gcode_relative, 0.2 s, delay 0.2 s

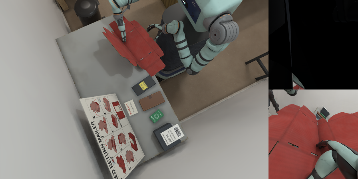R 477 -134 802, 1 3 -100, 26 97 3, 81, tips 14 -31 90, 18 103 96, 5 107 95. L 294 -50 773, 64 4 -77, -3 100 3, 73, tips 13 4 104, 18 -82 105, 4 -82 105. Base. Camera 660 413 1772, -8 -16 -98, -90 44 0

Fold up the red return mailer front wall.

T1 G91 G1 X0.8 Y-1.9 Z20.8 A0.3 B0.5 C-0.7 S80.6
T1 M100 (thumb) 1.0 2.1 0.5
T1 M100 (index) -0.3 -1.7 0.8
T1 M100 (middle) -1.0 -2.7 0.8
T2 G91 G1 X0.3 Y-0.3 Z-0.1 A0.0 B0.0 C0.0 S72.3
